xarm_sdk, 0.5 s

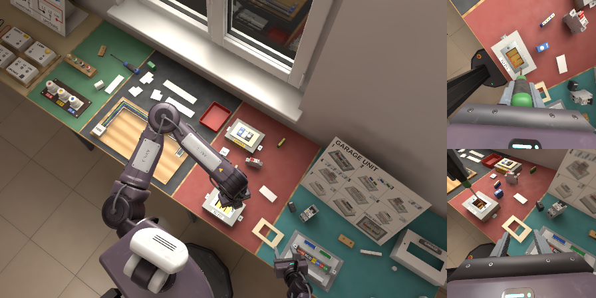R 418 -177 167, 41 58 -70, 82 -58 0, 50. L 392 76 197, 1 -1 -100, 93 -36 1, 29. Base. Camera 146 -132 1508, 26 28 -92, 75 -66 1
right.set_servo_cartesian([417.9, -177.5, 166.8, 179.9, -45.2, 54.8])
right.set_gripper_position(388)
left.set_servo_cartesian([391.8, 75.5, 197.0, 179.2, 0.4, 69.0])
left.set_gripper_position(222)
base.move(0.0, 0.0, 0.0)

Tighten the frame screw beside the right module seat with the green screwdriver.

right.set_servo_cartesian([417.8, -177.8, 166.9, 179.9, -45.2, 54.9])
left.set_servo_cartesian([391.0, 75.8, 197.0, 179.3, 0.8, 106.8])
left.set_gripper_position(2)
base.move(0.0, 0.1, 0.0)
